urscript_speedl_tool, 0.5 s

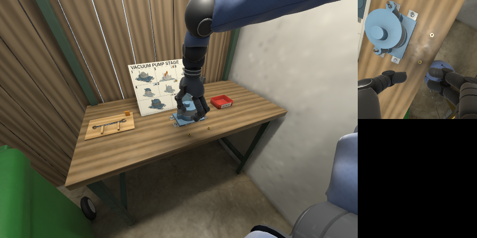R 46 344 455, -2 100 0, 68 1 -73, 44, tips 0 -34 159, 15 32 160, -15 33 160. Base. Head -13 39. Camera 475, 0 63 78, 100 0 0

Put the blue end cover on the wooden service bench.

speedl(in_tool([0.083, -0.094, -0.010, 0.00, 0.00, -0.62]), a=5)
rq_move(180)
set_thumb([0.000, 0.000, 0.000])
set_index([0.000, 0.000, 0.000])
set_middle([0.000, 0.000, 0.000])
set_base([0.000, 0.000, 0.000])
set_head([0.00, 0.00])
